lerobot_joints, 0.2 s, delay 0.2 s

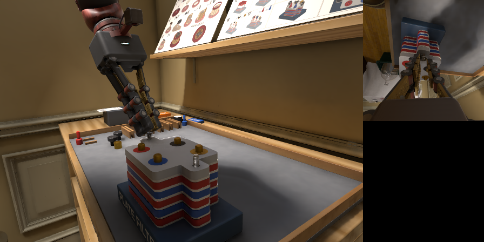R joints -29 7 66 91 -59 35 -30, 447 79 161, 20 -46 -87, 91 41 -1, 14. Torso joints 427. Camera 350 -313 252, 38 90 -23, 92 -39 -4
{"j1.pos": -29.4, "j2.pos": 6.7, "j3.pos": 65.9, "j4.pos": 90.7, "j5.pos": -59.0, "j6.pos": 35.1, "j7.pos": -30.1, "grip.pos": 11, "t1.pos": 427.0}

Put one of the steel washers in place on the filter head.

{"j1.pos": -29.5, "j2.pos": 6.9, "j3.pos": 66.0, "j4.pos": 90.5, "j5.pos": -59.1, "j6.pos": 35.1, "j7.pos": -30.0, "grip.pos": 17, "t1.pos": 427.0}
